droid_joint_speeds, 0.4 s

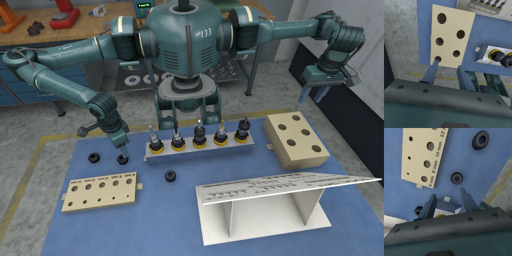R joints 103 72 -112 132 -97 82 -62, 338 -286 116, 4 -6 -100, -85 -52 0, 56. L joints 101 91 -84 123 100 -105 29, 316 397 237, 0 0 -100, -8 -100 0, 46. Torso joints 425. Base. Camera 760 -64 690, -64 6 -77, 13 99 -3

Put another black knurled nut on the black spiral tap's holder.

[-0.18, 0.22, -0.34, -0.09, -0.27, -0.40, -1.26, 0.49, 0.00, 0.00, 0.00, 0.00, 0.00, 0.01, 0.00, 0.58, 0.002, 0.000, 0.000, 0.000]
